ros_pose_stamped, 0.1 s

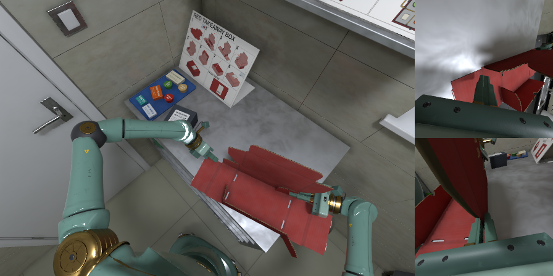R 539 -173 892, -14 93 -33, 99 15 0, 5. L 510 158 894, 7 -64 -76, -31 -74 60, 0. Base. Camera 253 7 1670, 38 26 -89, 51 -86 -4
right_pose: {position: {x: 0.5386, y: -0.1731, z: 0.8917}, orientation: {x: -0.531, y: -0.618, z: -0.379, w: 0.438}}
right_gripper: {position: 0.0054}
left_pose: {position: {x: 0.5099, y: 0.1580, z: 0.8937}, orientation: {x: 0.929, y: -0.134, z: 0.087, w: 0.333}}
left_gripper: {position: 0.0000}
base: {forward: 0.0000, left: 0.0000, turn_left: 0.000}

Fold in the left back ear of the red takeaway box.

right_pose: {position: {x: 0.5379, y: -0.1736, z: 0.8886}, orientation: {x: -0.533, y: -0.621, z: -0.375, w: 0.435}}
right_gripper: {position: 0.0011}
left_pose: {position: {x: 0.5473, y: 0.1506, z: 0.8935}, orientation: {x: 0.925, y: -0.016, z: 0.057, w: 0.374}}
left_gripper: {position: 0.0003}
base: {forward: 0.0000, left: -0.0001, turn_left: 0.000}
